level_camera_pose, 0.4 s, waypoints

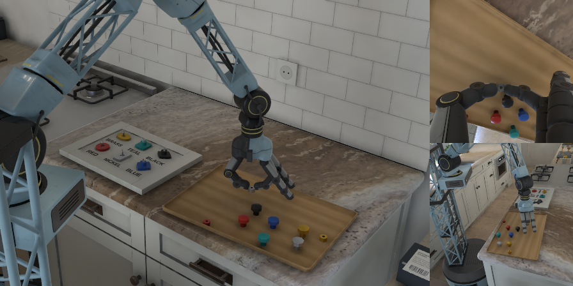R 130 946 1499, 5 100 -1, 98 -5 -17, 11, tips 0 -19 157, 30 110 169, 0 15 160, -30 110 169. Camera 1913, 1 47 88, 100 -2 0
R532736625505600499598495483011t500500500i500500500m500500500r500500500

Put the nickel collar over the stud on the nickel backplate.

R502732641505600499600495495000t500502499i500504497m500498499r500504497
